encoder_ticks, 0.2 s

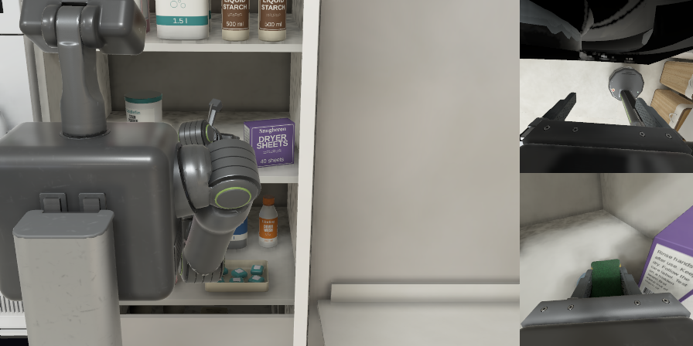R joints 35 -9 115 147 86 14, 637 -213 1268, 84 -33 -42, -37 -93 0, 47. L joints 1 144 138 -47 54 -147, 311 321 1309, 0 0 -100, 0 -100 0, 110. Torso joints 895. Camera -954 -269 1788, 94 -2 -35, -1 -100 1
2447,1948,3357,3717,3031,2204,47,2060,3689,3621,1517,2657,377,110,895

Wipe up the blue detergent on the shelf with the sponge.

2456,1957,3308,3701,3008,2242,46,2055,3695,3619,1522,2652,372,110,895
